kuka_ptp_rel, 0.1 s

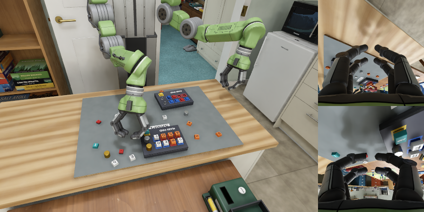R joints -17 22 19 65 131 98 98, 685 -103 58, 48 -20 -85, 39 92 0, 17, tips 19 -17 131, 18 17 131, -18 17 131, -18 -16 130. L joints 34 -14 78 44 143 138 -49, 471 386 96, 13 -20 -97, 84 54 0, 14, tips 18 15 147, 18 -15 146, -18 -15 146, -18 15 147. Torso joints 738. Base. Camera 1118 -107 546, -76 18 -63, 20 98 4

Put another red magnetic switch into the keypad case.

R: PTP_REL {A1 1.83, A2 0.99, A3 -1.05, A4 -1.10, A5 3.42, A6 -3.86, A7 -2.79}
L: GRIP(14.5)
